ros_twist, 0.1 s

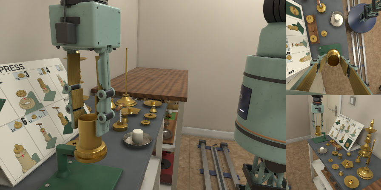R 565 417 166, 0 0 -100, -96 28 0, 60. Camera 361 801 344, 20 -94 -26, -98 -22 3

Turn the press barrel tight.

twist: {linear: {x: 0.000, y: 0.000, z: 0.000}, angular: {x: 0.00, y: 0.00, z: 0.00}}
gripper: {position: 0.061}
